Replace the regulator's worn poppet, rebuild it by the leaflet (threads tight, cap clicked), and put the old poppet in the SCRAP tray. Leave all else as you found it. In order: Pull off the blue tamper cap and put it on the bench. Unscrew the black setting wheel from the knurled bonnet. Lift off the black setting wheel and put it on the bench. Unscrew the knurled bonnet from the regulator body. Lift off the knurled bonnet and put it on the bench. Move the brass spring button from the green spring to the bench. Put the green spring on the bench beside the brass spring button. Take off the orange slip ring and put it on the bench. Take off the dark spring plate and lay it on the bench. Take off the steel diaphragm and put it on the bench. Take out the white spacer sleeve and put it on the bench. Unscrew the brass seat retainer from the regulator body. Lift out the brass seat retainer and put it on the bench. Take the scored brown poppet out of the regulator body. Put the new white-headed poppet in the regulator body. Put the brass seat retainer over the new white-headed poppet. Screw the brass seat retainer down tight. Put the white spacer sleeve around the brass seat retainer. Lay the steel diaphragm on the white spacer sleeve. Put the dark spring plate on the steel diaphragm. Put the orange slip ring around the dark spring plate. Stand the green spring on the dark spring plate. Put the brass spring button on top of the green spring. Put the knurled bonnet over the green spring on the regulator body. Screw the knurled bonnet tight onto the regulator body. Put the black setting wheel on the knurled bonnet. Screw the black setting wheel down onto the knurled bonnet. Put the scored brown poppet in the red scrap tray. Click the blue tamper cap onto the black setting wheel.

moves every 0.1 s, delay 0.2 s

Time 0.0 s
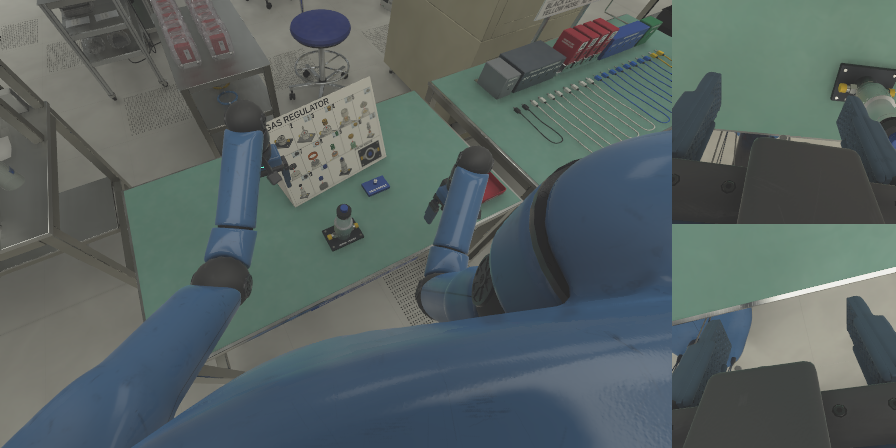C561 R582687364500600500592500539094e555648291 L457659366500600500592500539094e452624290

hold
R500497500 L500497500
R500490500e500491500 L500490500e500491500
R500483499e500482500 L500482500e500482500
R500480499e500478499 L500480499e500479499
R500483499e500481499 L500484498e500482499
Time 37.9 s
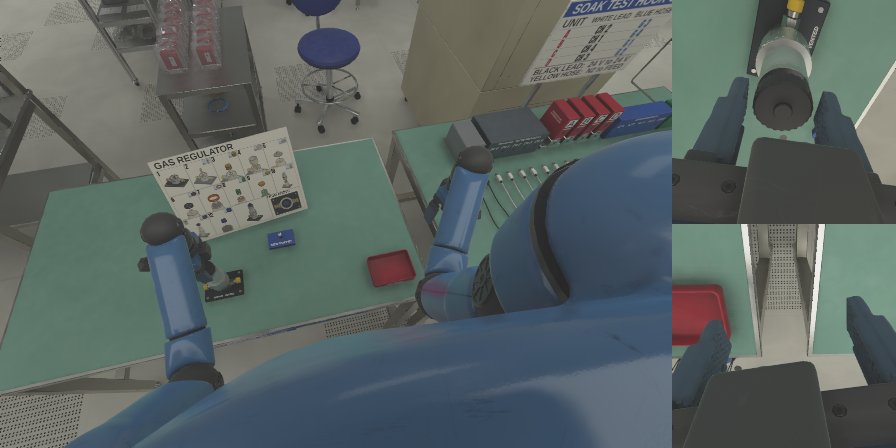C561 R582687364500600500592500539094e555648291 L412691321500600500510500401054e439648248

L500500500500555500500
L500500500500554500500
L500499500500549500500
L500499500500529500500
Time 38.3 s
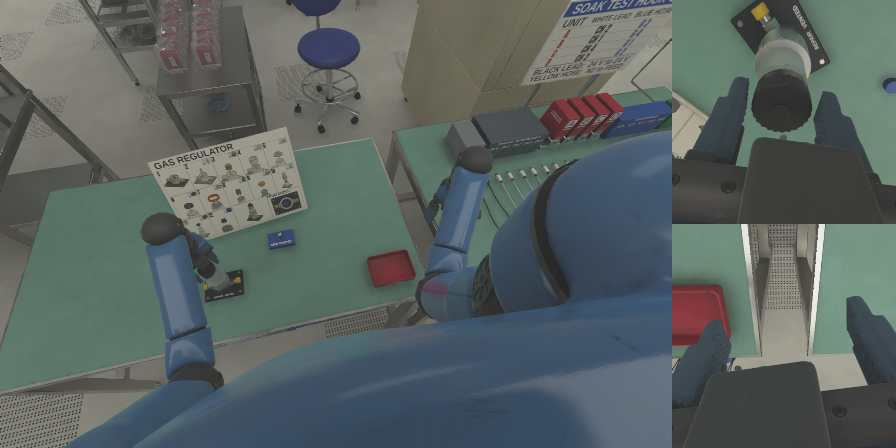C561 R582687364500600500592500539094e555648291 L412691321500600500433500426054e439648248

hold
L500500500500501500500
L500500500500500500460
L500500500500500500460
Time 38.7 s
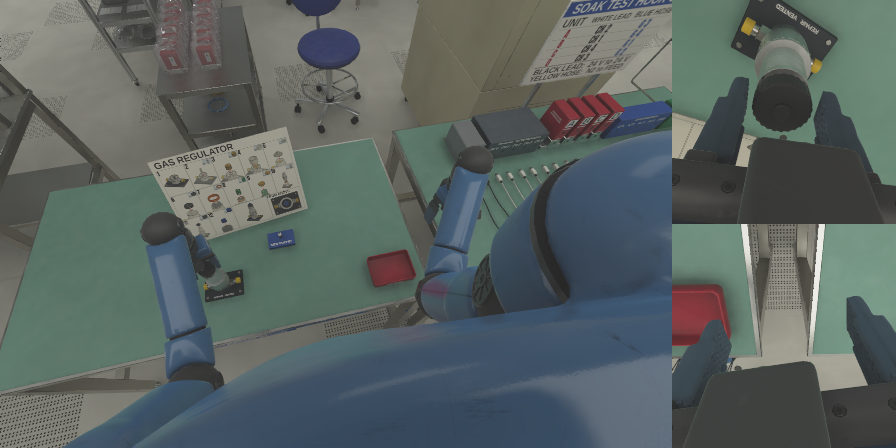C561 R582687364500600500592500539094e555648291 L412691321500600499416500446054e439648248

L500500500500500500460
hold
L500499499500500500460
L500499499500500500490
L500499499500494500490
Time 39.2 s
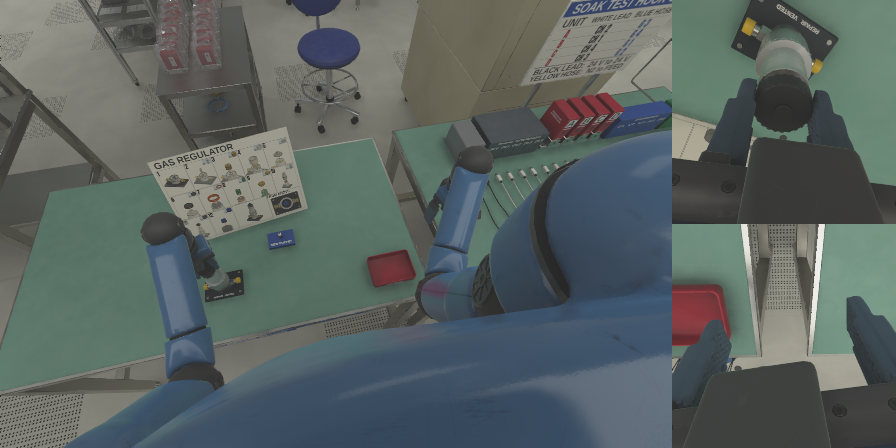C561 R582687364500600500592500539094e555648291 L412691321500600499416500446042e439648248

L500499499500474500490
L500499499500455500500
L500499499500447500500
L500499499500446501500
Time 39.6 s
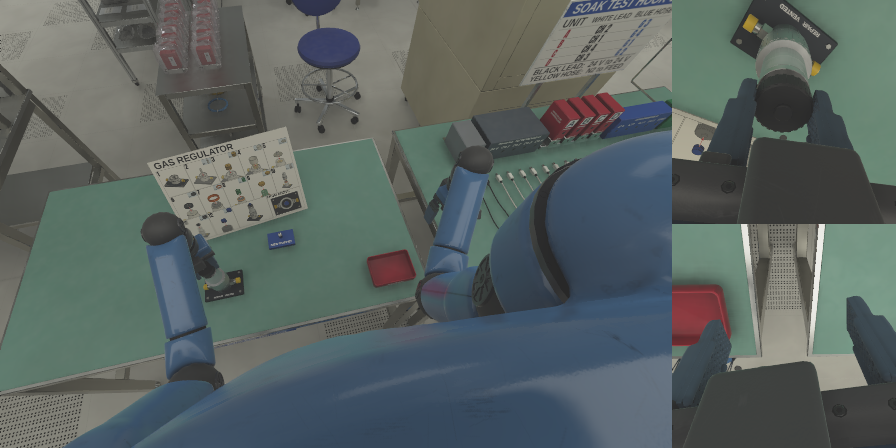C561 R582687364500600500592500539094e556648291 L412691321500600499433500425042e439648248

L500499499500445501500
L500499499500445501500
L500499499500446501500
L500499499500446501500
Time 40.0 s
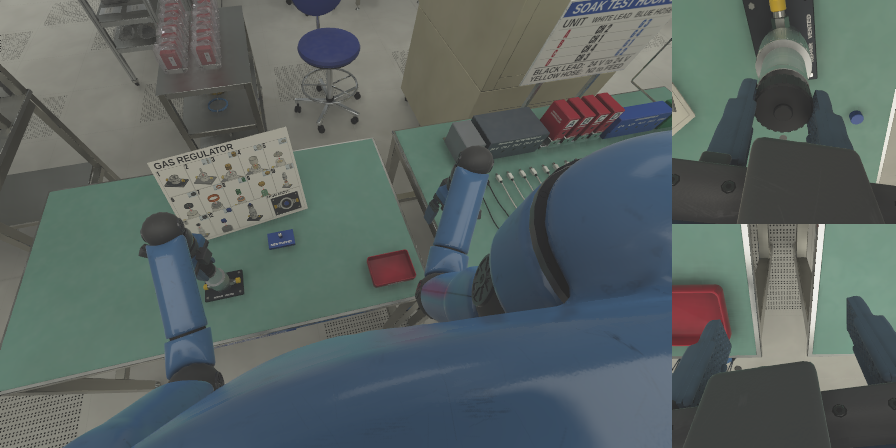C561 R582687364500600500592500539094e556648291 L412691321500600500510500401042e439648248

L499499499500445501500
L500499499500445501500
L500499499500446501500
L500499499500446500500
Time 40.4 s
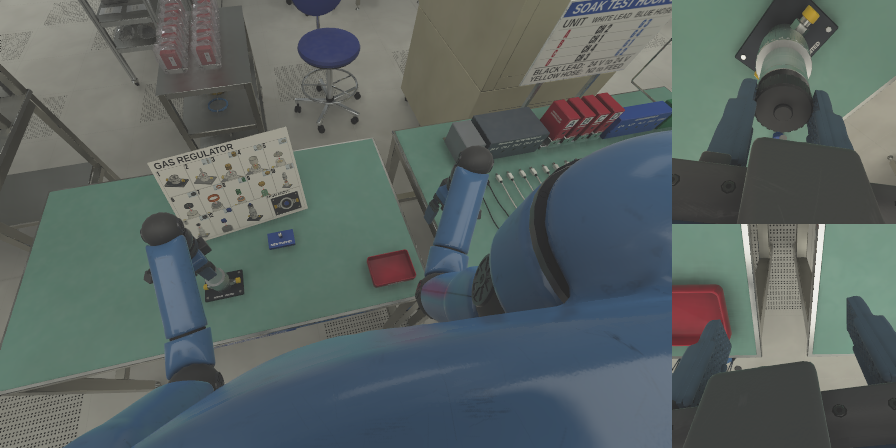C561 R582687364500600500592500539094e556648291 L412691321500600500581500441042e439648247

L500499499499445500500
L500499499499445501500
L500499499500446500500
L500499499500446500500
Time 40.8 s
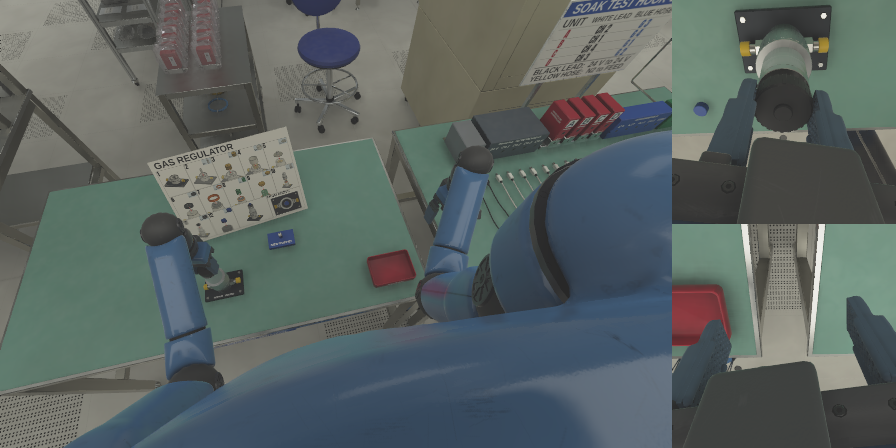C561 R582687364500600500592500539094e556648291 L412691321500600500598500520042e439648247

L500499499499445500500
L500499499499445500500
L500499499500446500500
L500499499500446500500
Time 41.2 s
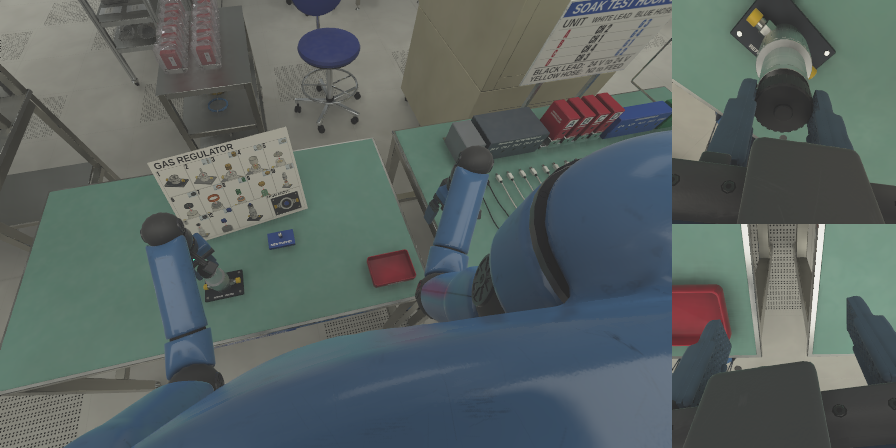C561 R582687364500600500592500539094e556648291 L412691321500600500551500586042e439648248

L500499499499445500500
L500499499500445500500
L500499499500446500500
L500498499500446500500
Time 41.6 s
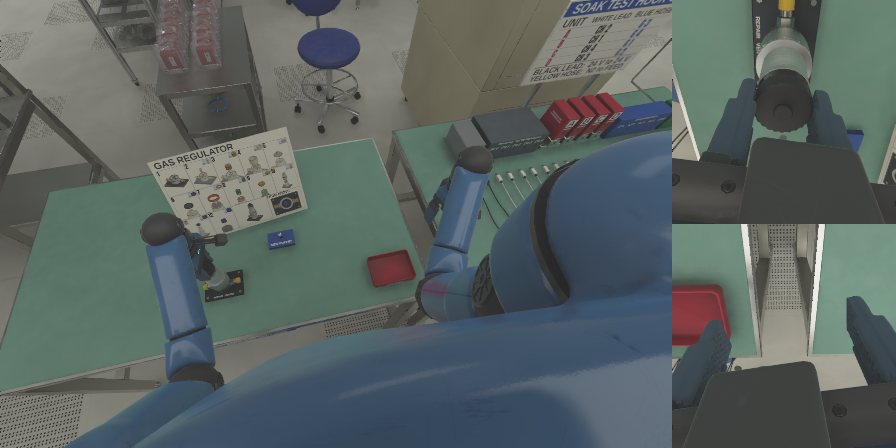C561 R582687364500600500592500539094e555648291 L412691321500600500470500596042e439648247

L500498499500445500500
L500498499500445500500
L500498499500446500500
L500498499500451500500
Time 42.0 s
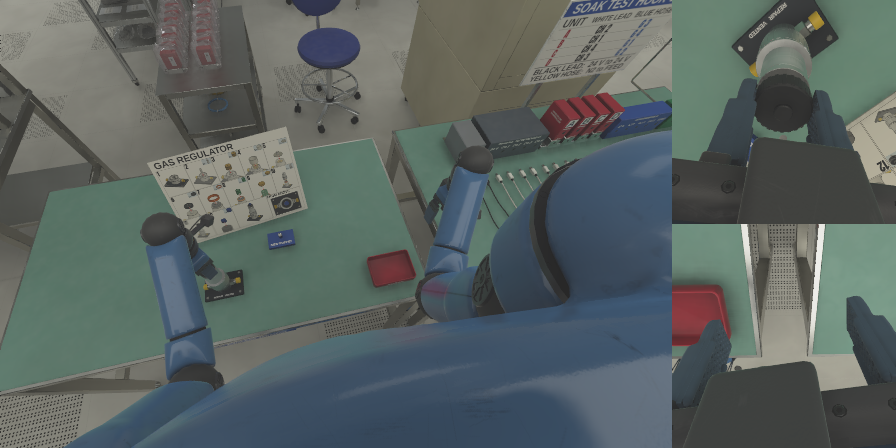C561 R582687364500600500592500539094e556648291 L412691321500600500409500542042e439648247

L500498499500471500500
L500498499500490500500
hold
hold
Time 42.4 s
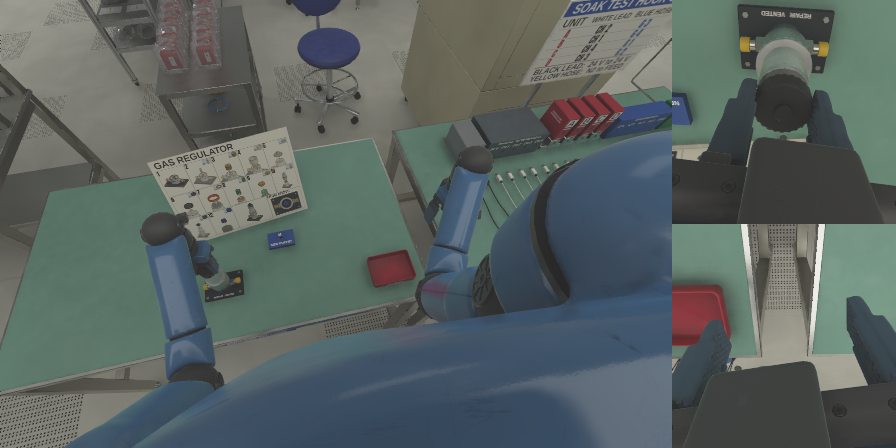C561 R582687364500600500592500539094e556648291 L412691321500600500401500487042e439648247

L500498499500500500512
hold
hold
hold
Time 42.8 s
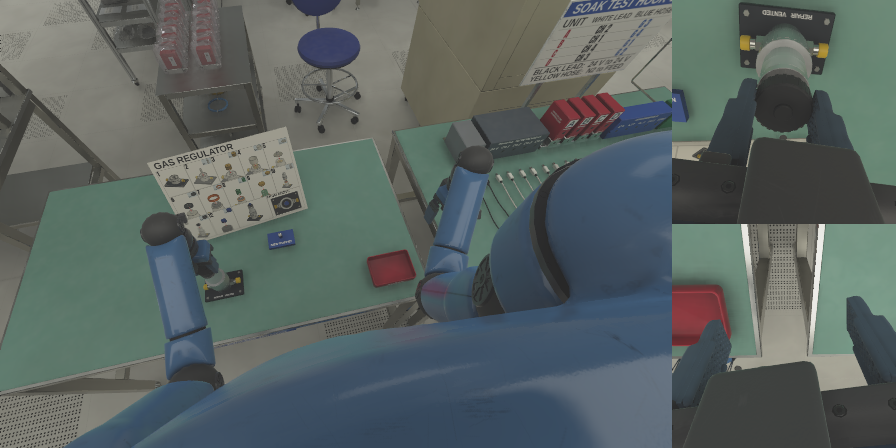C561 R582687364500600500592500539094e556648291 L412691321500600500401500486050e439648247

L500500500500506500500
L500501500500526500500
L500500500500545500500
L500500500500553500500
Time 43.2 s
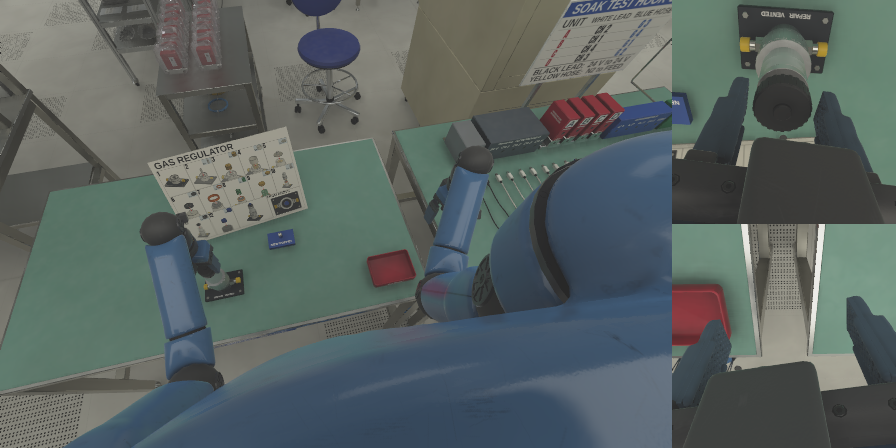C561 R582687364500600500592500539094e555648291 L412691321500600500400500504054e439648248

L500500500500554500500
L500500500500555500500
L500500500500555500500
L500500500500554500500
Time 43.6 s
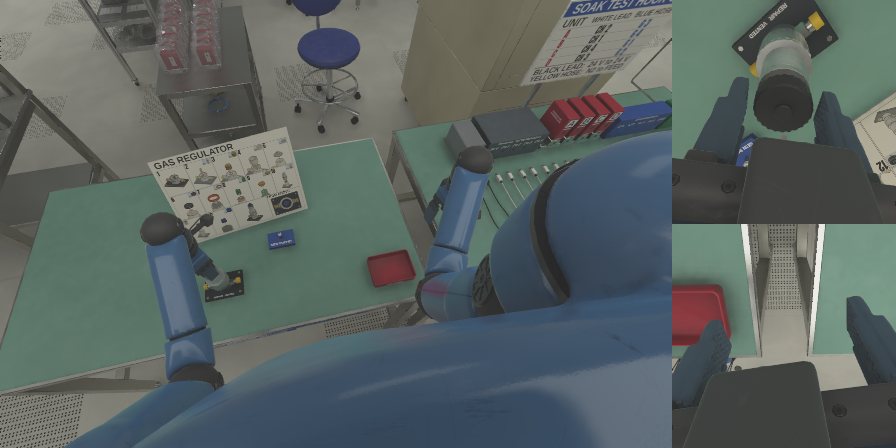C561 R582687364500600500592500539094e555648291 L412691321500600500443500582054e439648248

L500500500500554500500
L500499499499554500500
L500499499499555500500
L500500500500555500500
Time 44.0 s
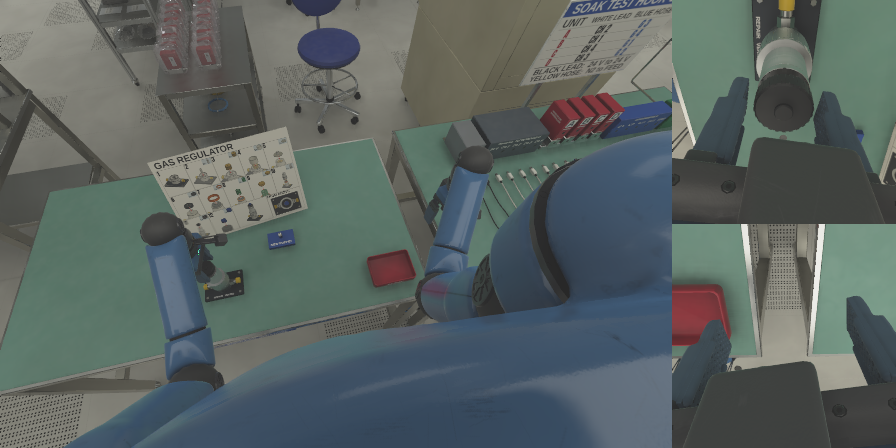C561 R582687364500600500592500539094e556648291 L412691321500600500512500599054e439648248

L500500500500554500500
L500500500500554500500
L500500500500554500500
L500500500500554500500
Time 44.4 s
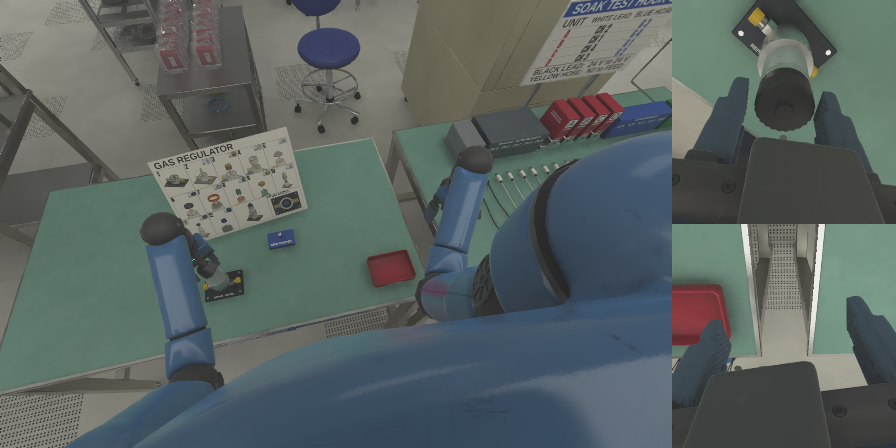C561 R582687364500600500592500539094e555648291 L412691321500600500582500558054e439648248

L500500500500555500500
L500499500499555500500
L500499499499554500500
L500500500500554500500
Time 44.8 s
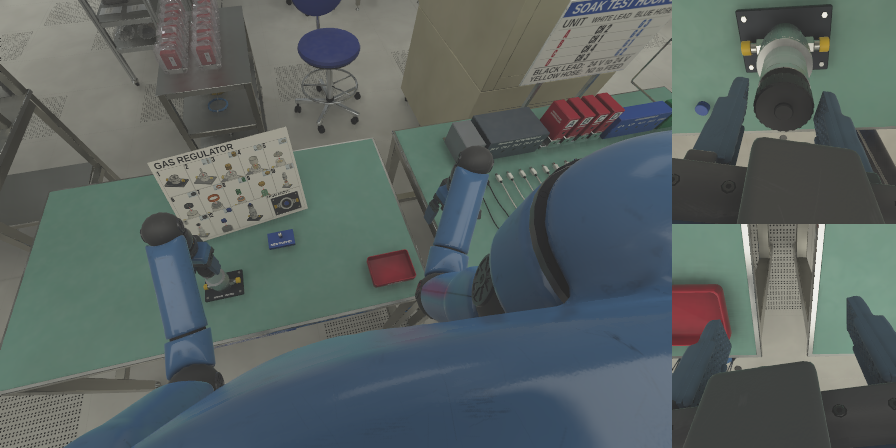C561 R582687364500600500592500539094e555648291 L412691321500600500597500478054e439648248

L500500500500554500500
L500500500500554500500
L500500500500555500500
L500500499500555500500
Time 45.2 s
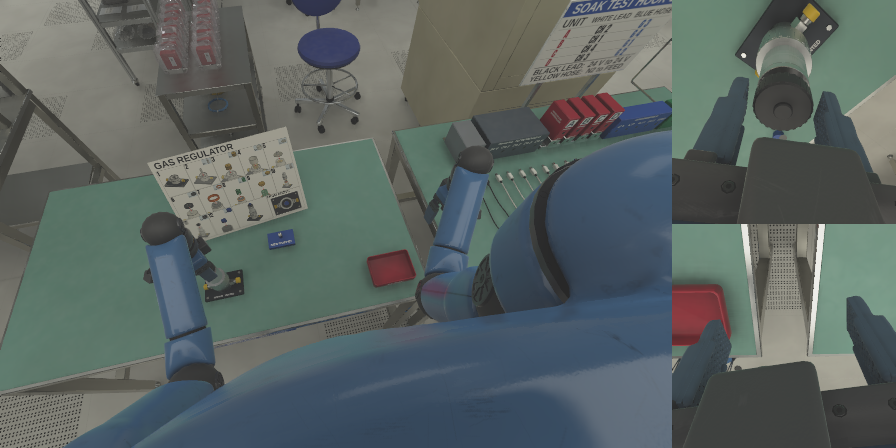C561 R582687364500600500592500539094e555648291 L412691321500600500540500408054e439648248

L500500499500554500500
L500500500500554500500
L500500500500555500500
L500499500500555500500
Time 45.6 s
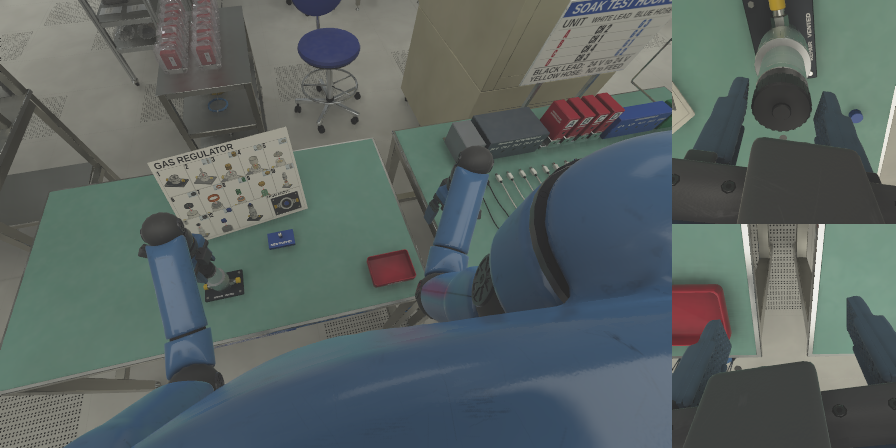C561 R582687364500600500592500539094e555648291 L412691321500600500469500405054e439648248

L500499500500549500500
L500500500500529500500
hold
hold
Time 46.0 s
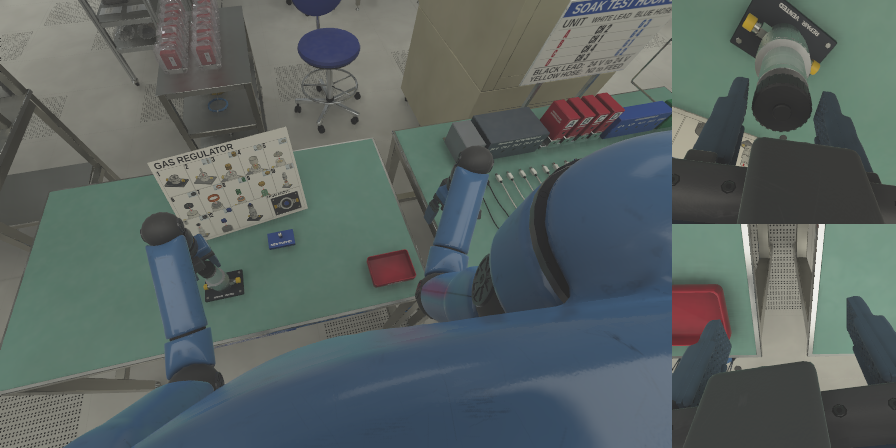C561 R582687364500600500592500539094e555648291 L412691321500600500417500445054e439648248

L500499500500500500460
L500499500500500500460
L500500500500500500460
hold
L500500499500500500460
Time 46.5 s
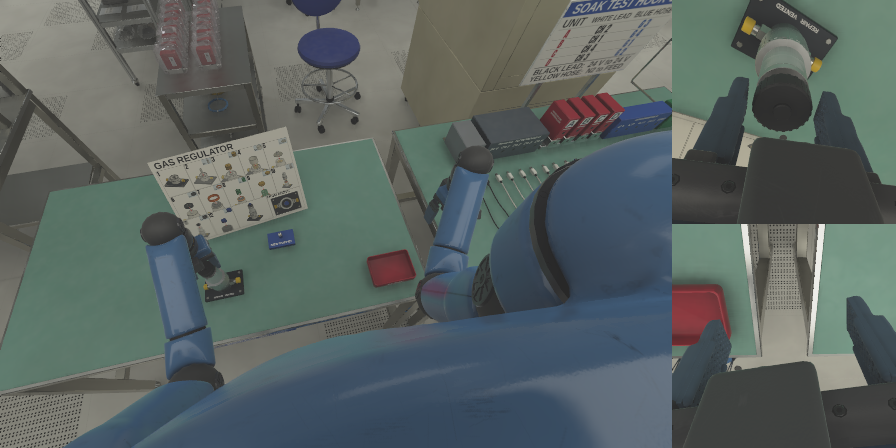C561 R582687364500600500592500539094e555648291 L412691321500600500416500446044e439648248

L500500499500499500490
L500500499500494500490
L500500499500476500490
L500499499500458500500
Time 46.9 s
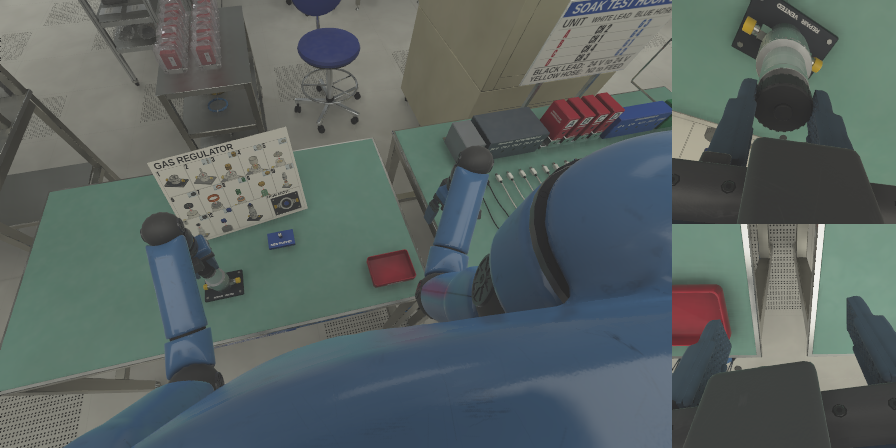C561 R582687364500600500592500539094e555648291 L412691321500600500418500443042e439648247

L500499499500451500500
L500499499500449500500
L500499499500448500500
L500499499500449500500
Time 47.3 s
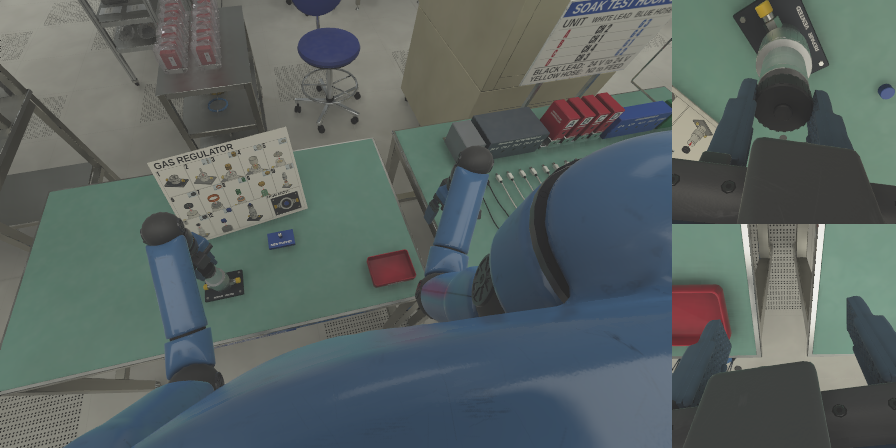C561 R582687364500600500592500539094e556648291 L412691321500600500474500403042e439648247

L500499499500449500500
L500499499500449500500
L500498499500449500500
L500498499500449500500
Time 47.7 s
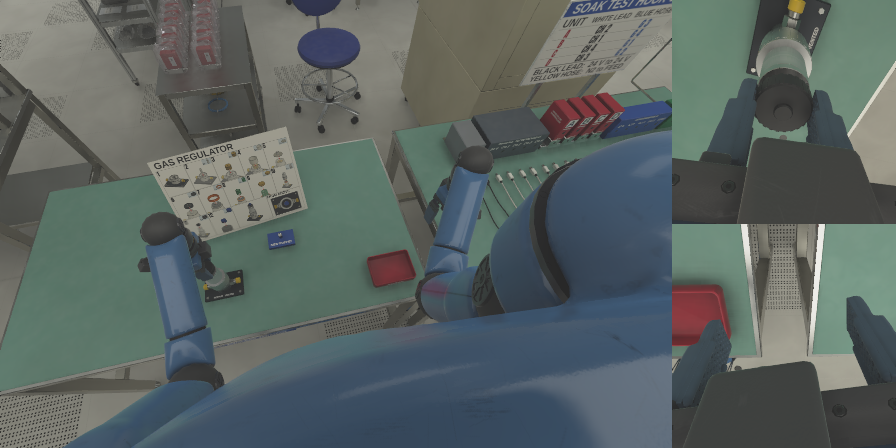C561 R582687364500600500592500539094e556648291 L412691321500600500550500413042e439648248

L500498499500449500500
L500498499500449500500
L500498499500449500500
L500498499500448500500
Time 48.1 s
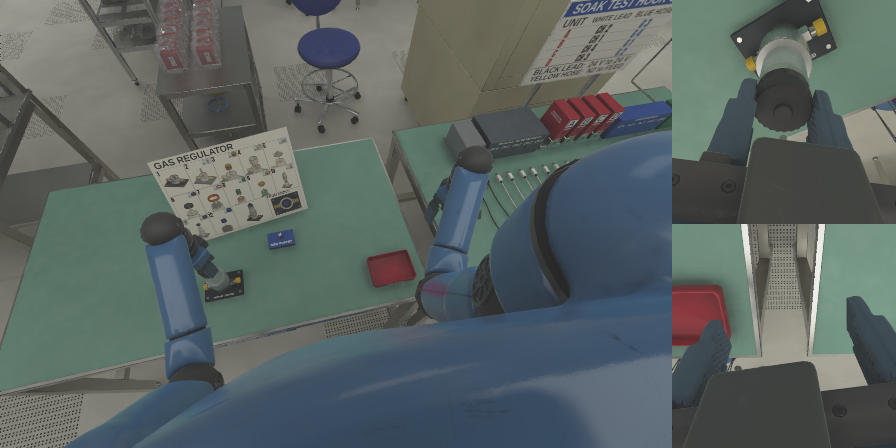C561 R582687364500600500592500539094e556648291 L412691321500600500596500474042e439648247

L500498499500449500500
L500497499500449500500
L500497499500449500500
L500497499500449500500
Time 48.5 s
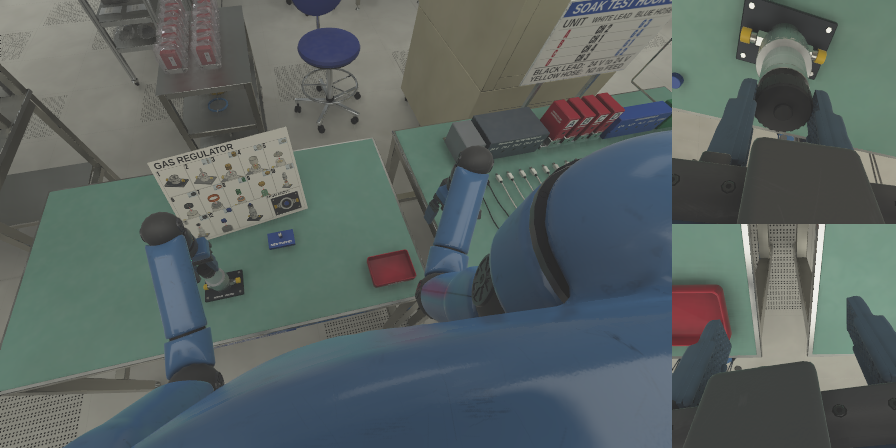C561 R582687364500600500592500539094e556648291 L412691321500600500587500550042e439648247

L500497499500448500500
L500498499500454500500
L500499499500473500500
L500500499499491500500
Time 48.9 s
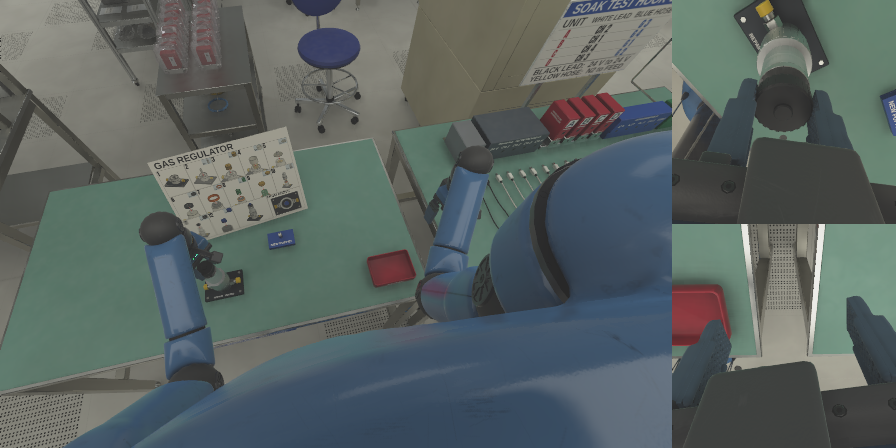C561 R582687364500600500592500539094e555648291 L412690321500600500529500596042e439648248

hold
hold
L500495499500503500500
L499490498500507500500
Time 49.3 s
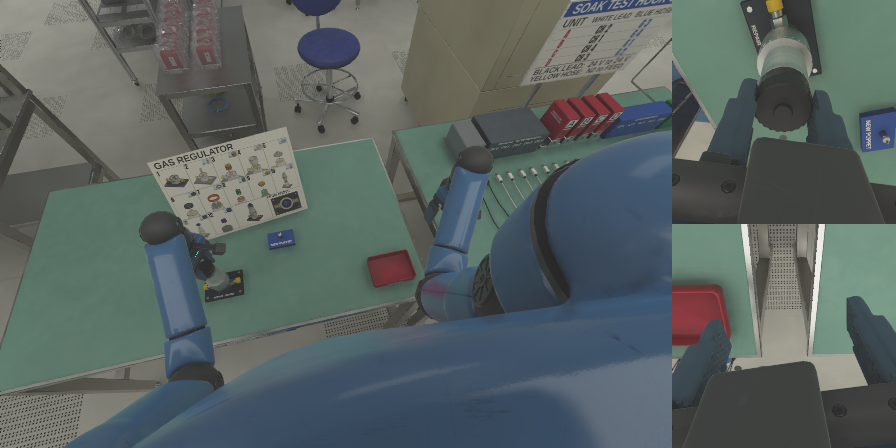C561 R582687364500600500592500539094e556648291 L412690321500600500522500598042e439648248

L493487494500512500500
L487488489500516500500
L479494482500518500500
L473502478500518500500
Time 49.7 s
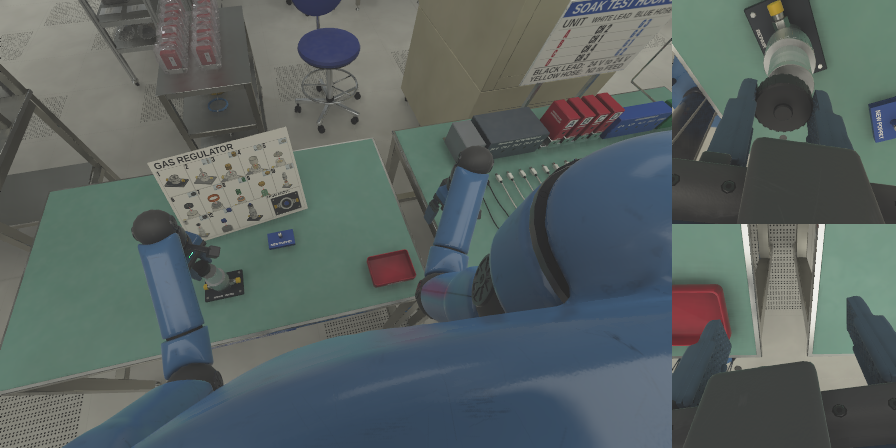C561 R582687364500600500592500539094e555648291 L409686319500600500538500593042e438648247

L471512476500517500500
L471521475500517501500
L471527475500518501500
L471530476500518501500
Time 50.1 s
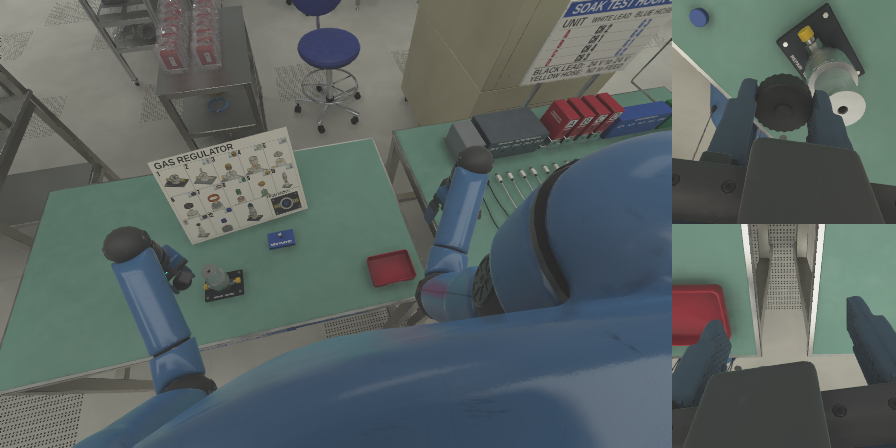C561 R582687364500600500592500539094e556648291 L397690308500600500561500579042e437650242

L471532476500517501500
L471532475500517500500
L471532476500518500500
L471531476500518501500
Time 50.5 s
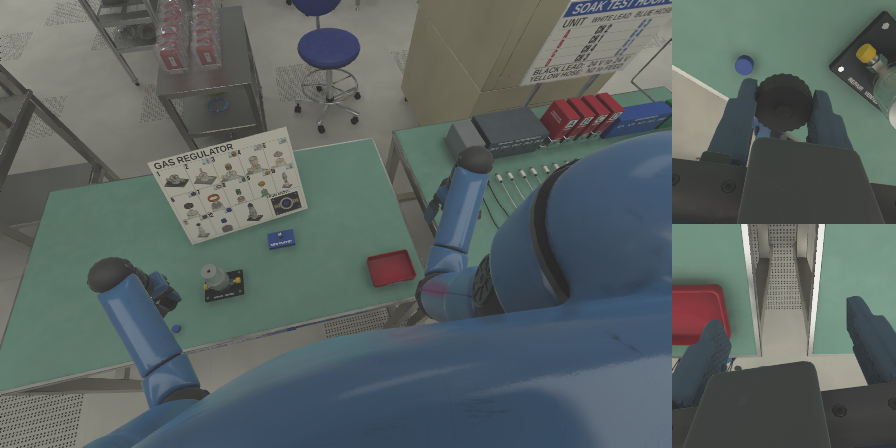C561 R582687364500600500592500539094e555648291 L384704297501600500580499560042e436650237

L471529476500518501500
L473525478500517501500
L480516484500516501500
L487509490500515501500
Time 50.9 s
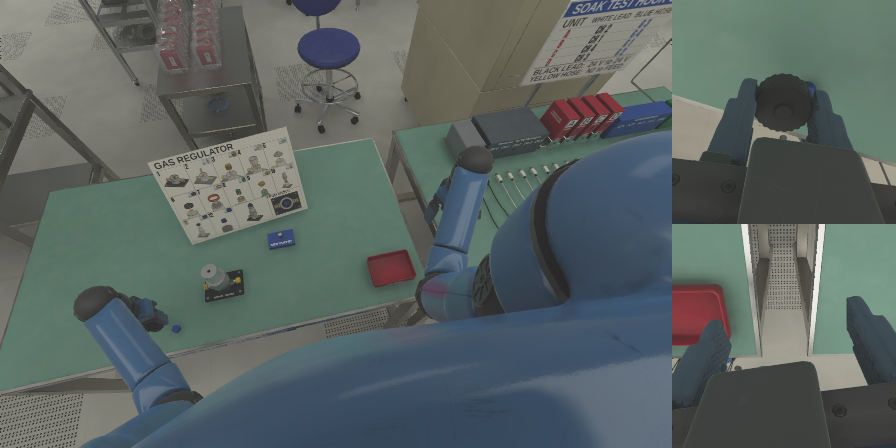C561 R582687364500600500592500539094e556648291 L371718287501600500593499536042e433650237

L493503495499509501500
hold
L500499500500500500500
hold
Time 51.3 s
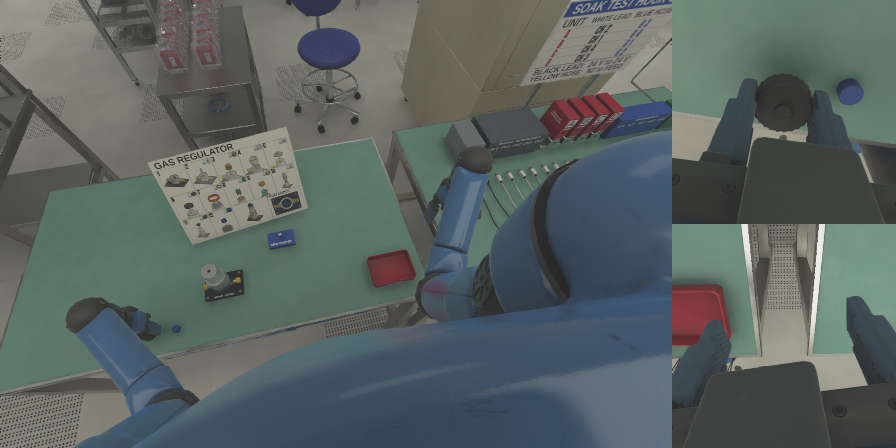C561 R582687364500600500592500539094e556648291 L368720284500600500597500522042e431649237

L500501500
L500505501
L500508501
L500508500
L500506500500500500529
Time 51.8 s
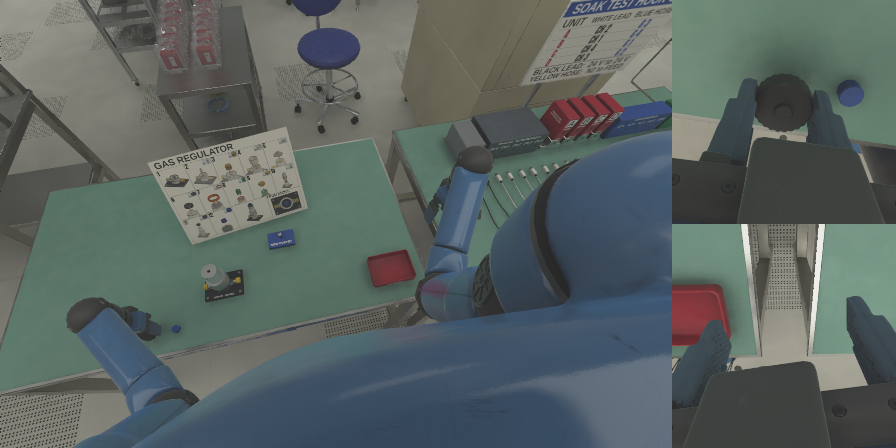C561 R582687364500600500592500539094e556648291 L368722284500600500597500522042e431649237

L500503500
hold
L500500500
hold
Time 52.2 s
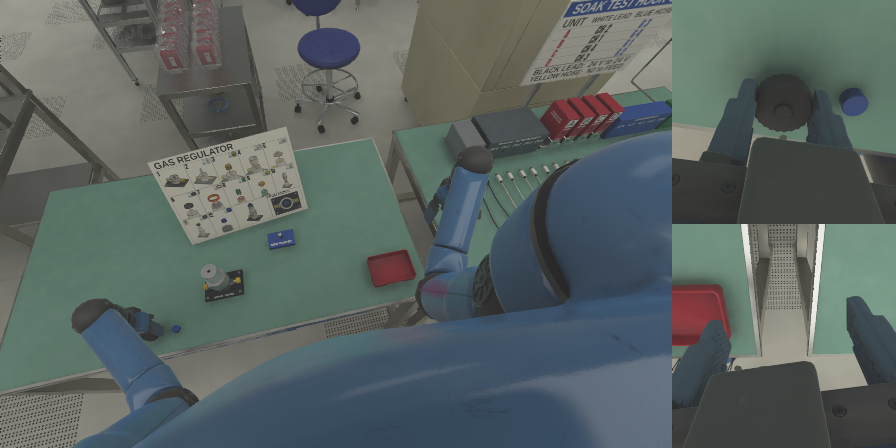C561 R582687364500600500592500539094e555648291 L368724284500600500597500522046e430649238

hold
L500499500500501500500
L501493500500503500500
L501486500500505500500
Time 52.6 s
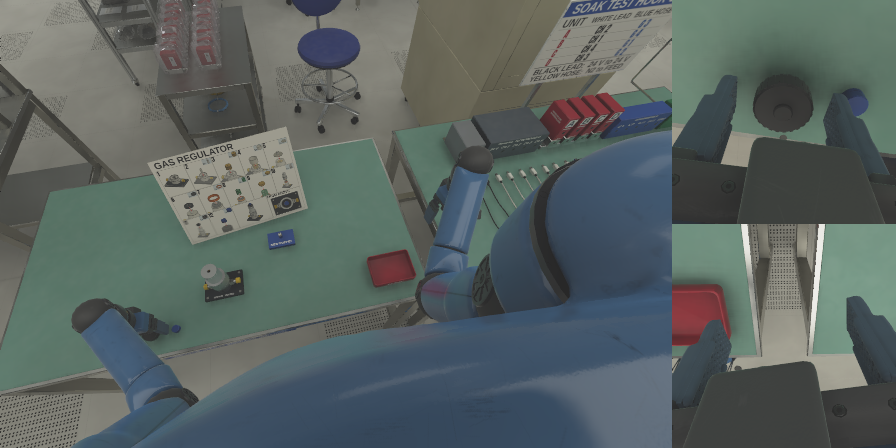C561 R582687364500600500592500539094e556648291 L368724284500600500597500522071e430649238

L501480501500507500500
L504476503500509500500
L512475509500511500500
L521474517500512500500
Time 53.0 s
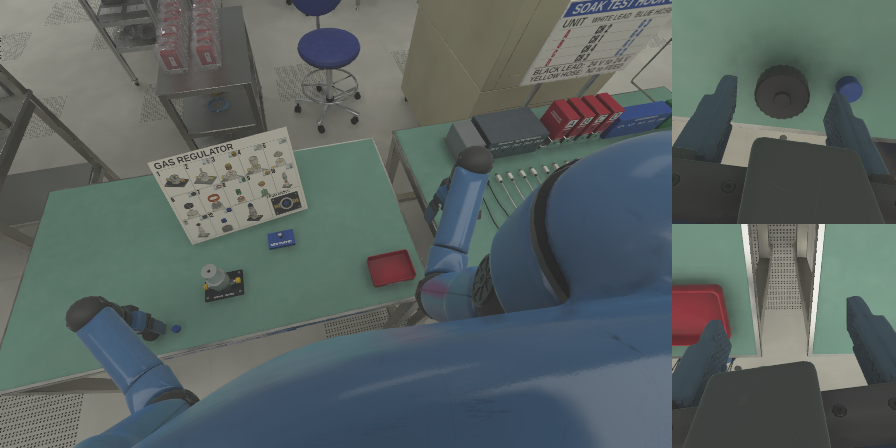C561 R582687364500600500592500539094e556648291 L368717285500600500599500514071e432650237

L528474523500512500500
L532475526500512500500
L533475527500512499500
L533474528500512499500
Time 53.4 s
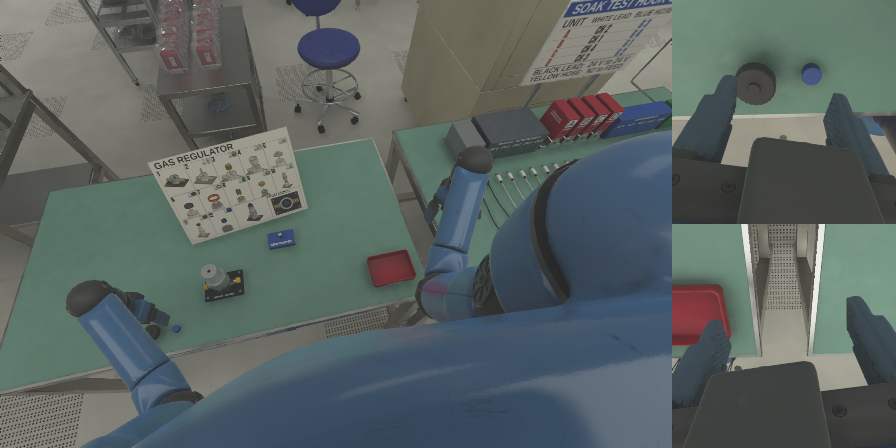C561 R582687364500600500592500539094e556648291 L378705293499600500600501495071e436650237

L533474528500512499500
L533476527500512499500
L533481527500512500500
L532486528500511500500
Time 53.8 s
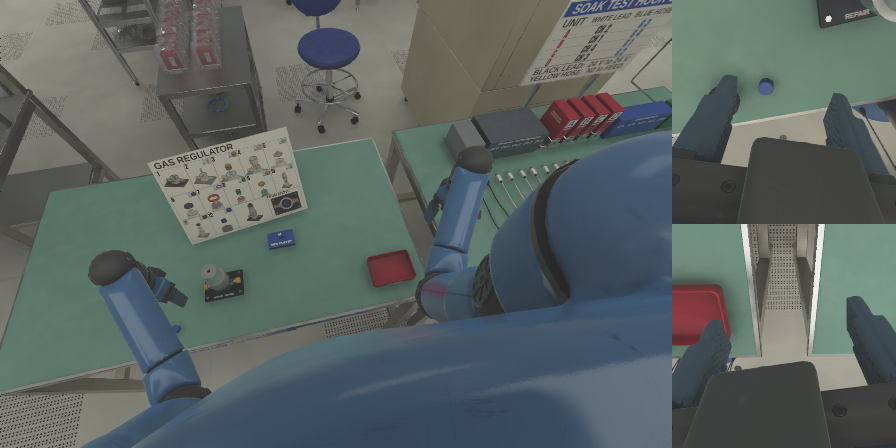C561 R582687364500600500592500539094e555648291 L393694305500600500597500477071e437650241

L532493527500511499500
L530499525500512499500
L521507518501512499500
L512515510501512499500
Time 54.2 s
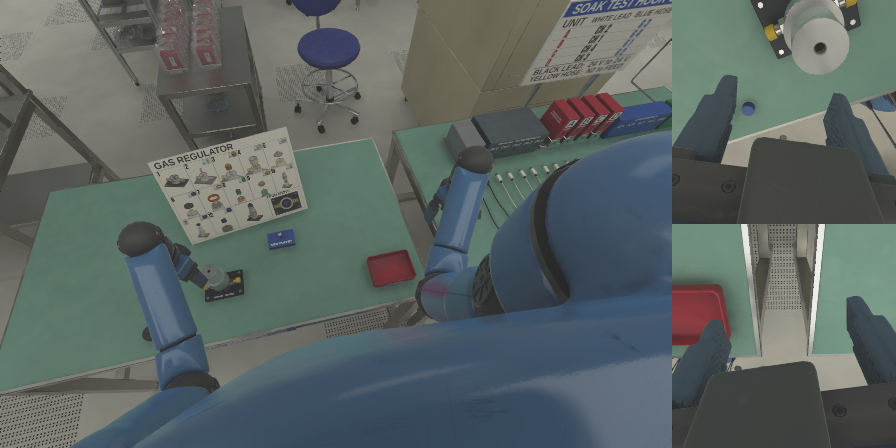C561 R582687364500600500592500539094e555648291 L407689317500600499592500460071e438649247

L505524503500511500500
L501531500500511500500
L500534500500511500500
L500532500501510500500
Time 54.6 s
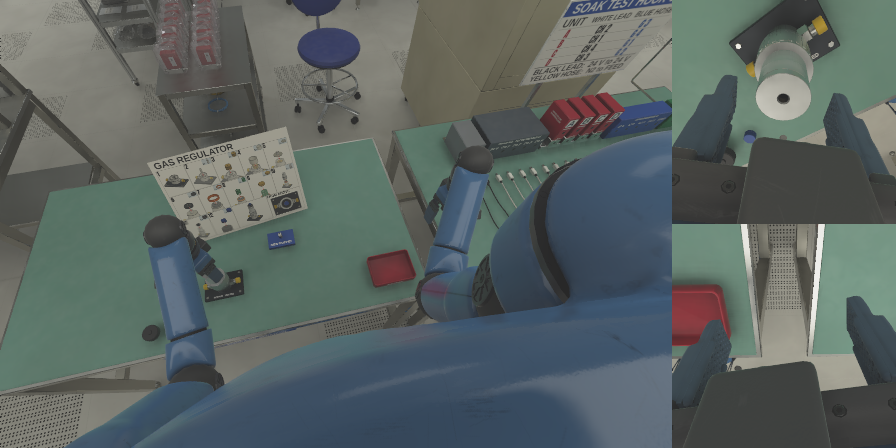C561 R582687364500600500592500539094e555648291 L412697321500600499583500444071e439649247

L500524500501508500500
L500515499500505500500
L500506500
L500501500501501500500
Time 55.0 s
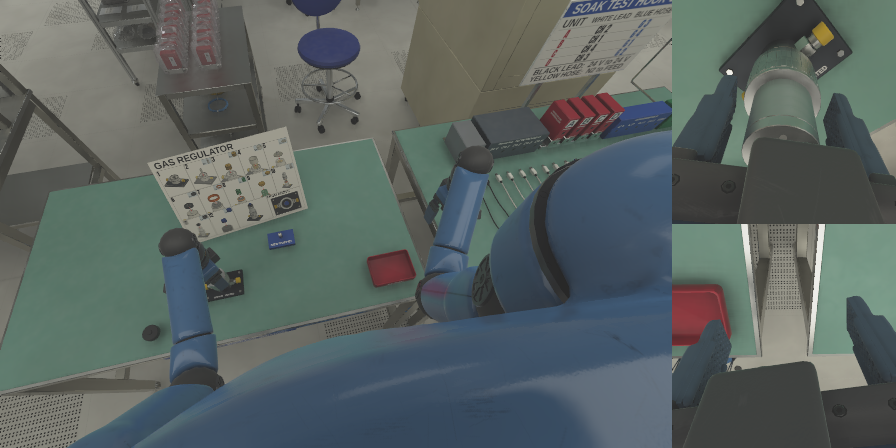C561 R582687364500600500592500539094e555648291 L412711321500600500574500433071e440649246

hold
L500500499500500500500
L500499500500500500460
L500499500500500500460
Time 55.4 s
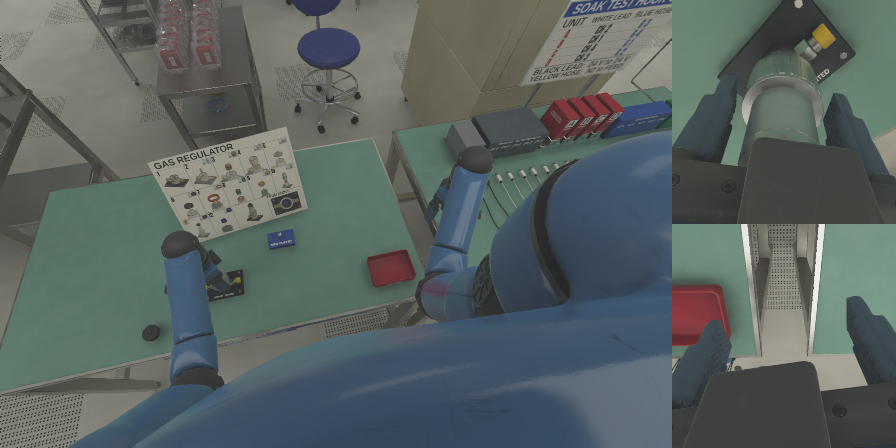C561 R582687364500600500592500539094e555648291 L412711321500600500573500432071e440649246

L500500500500500500460
L500500500500500500460
L500500499500500500490
L500500499500500500490
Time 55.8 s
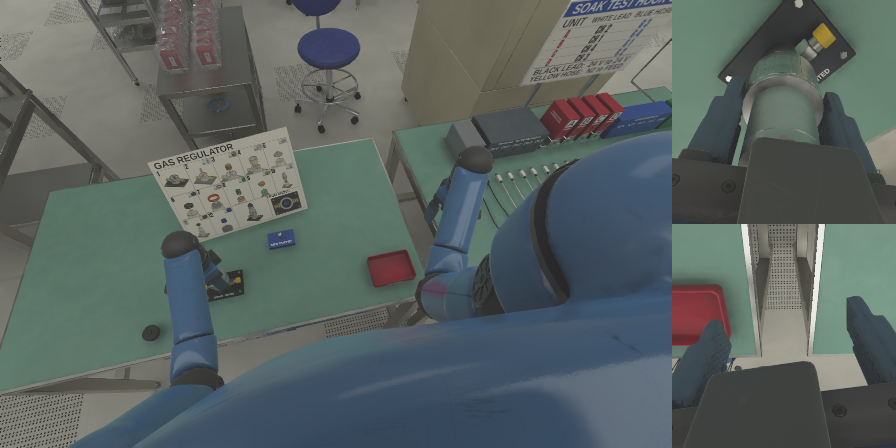C561 R582687364500600500592500539094e556648291 L412711321500600500573500432058e440649246

L500500499500496500490
L500500500500478500500
L500500500500457500500
L500500500500448500500
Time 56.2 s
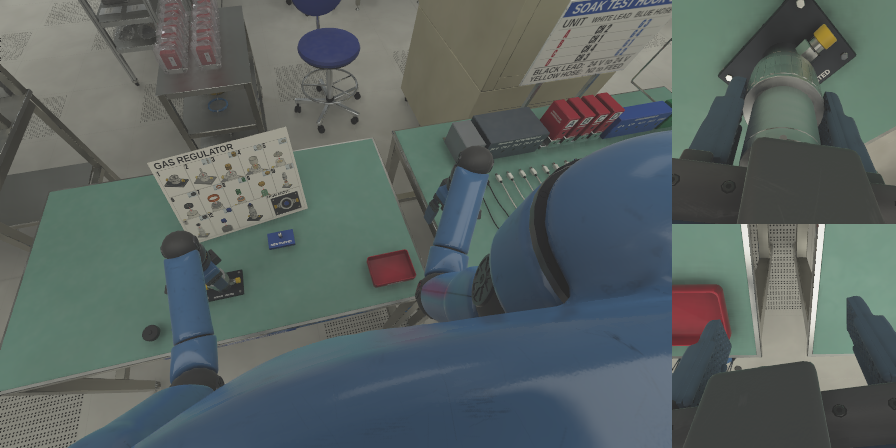C561 R582687364500600500592500539094e555648291 L412711321500600500582500442057e440649246

L500500500500447500500
L500500500500447500500
L500500500500447500500
L500500500500447500500
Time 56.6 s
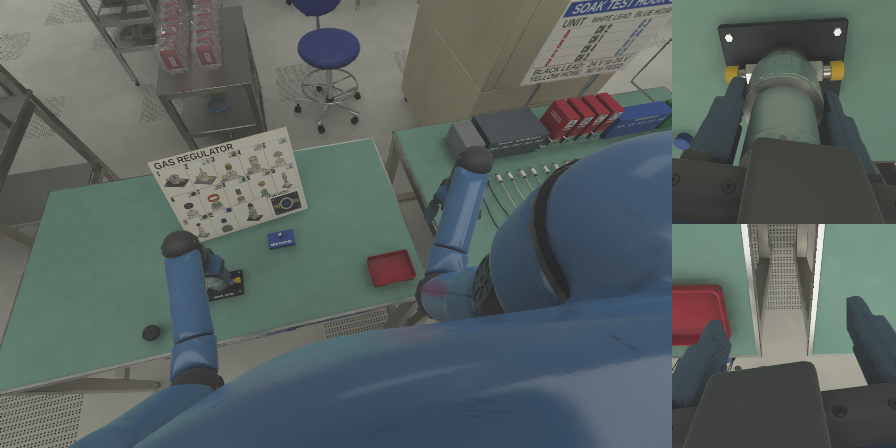C561 R582687364500600500592500539094e555648291 L412711321500600500598500518057e440649246

L500500500500447500500
L499500500500448500500
L499499500500448500500
L499499499500447500500
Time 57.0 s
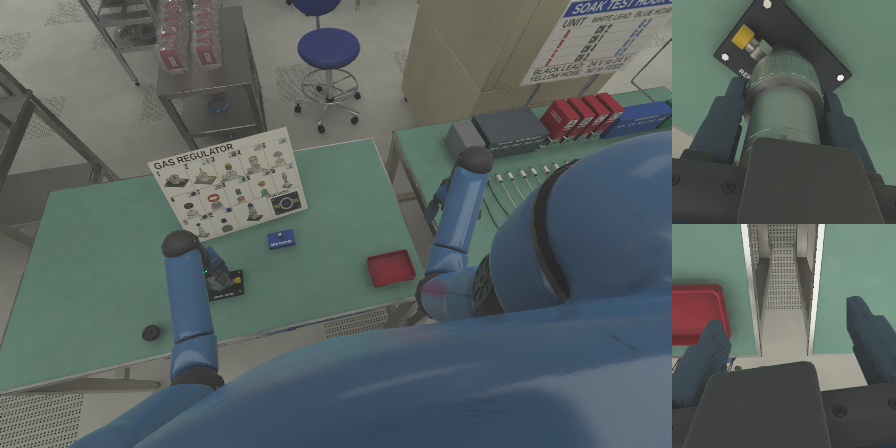C561 R582687364500600500592500539094e555648291 L412711321500600500555500584057e440649246

L499499499500447500500
L499499499500448500500
L499499499501448500500
L499499499501447500500
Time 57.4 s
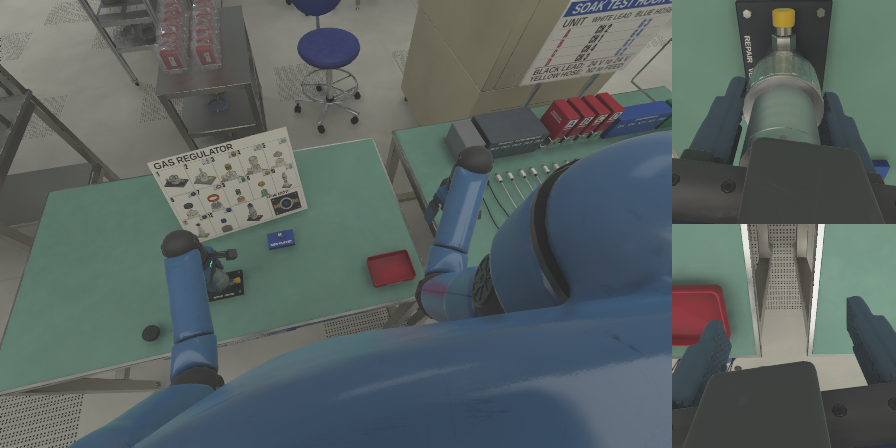C561 R582687364500600500592500539094e555648291 L412711321500600500468500595057e439649246

L499499499500447500500
L499499499500447500500
L499499499500447500500
L499499498500447501500
